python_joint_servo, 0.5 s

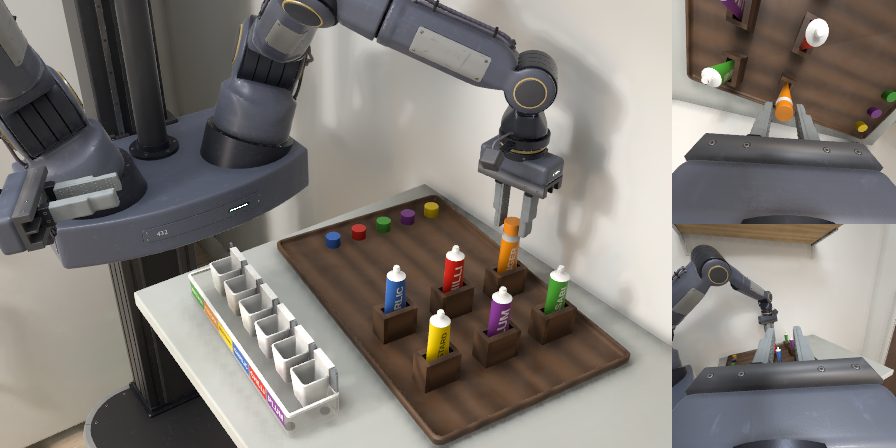R joints 1 28 -44 118 83 107 27, 418 -213 318, 42 90 15, 91 -42 0, 26. L joints -26 62 -75 78 44 69 58, 544 331 138, 0 0 -100, -98 -19 0, 32. Torso joints 579. Base. Camera 1215 -418 782, -70 45 -55, 55 83 -2
right.servo_j([0.023, 0.487, -0.762, 2.057, 1.456, 1.873, 0.480])
right.gripper.move(0.026)
left.servo_j([-0.453, 1.079, -1.312, 1.360, 0.775, 1.200, 1.019])
left.gripper.move(0.032)
torso.move(0.579)
base.move(0.000, 0.000, 0.000)

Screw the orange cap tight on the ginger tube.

right.servo_j([0.024, 0.490, -0.761, 2.057, 1.456, 1.873, 0.477])
left.servo_j([-0.473, 1.213, -1.498, 1.357, 0.976, 1.316, 2.060])
torso.move(0.580)
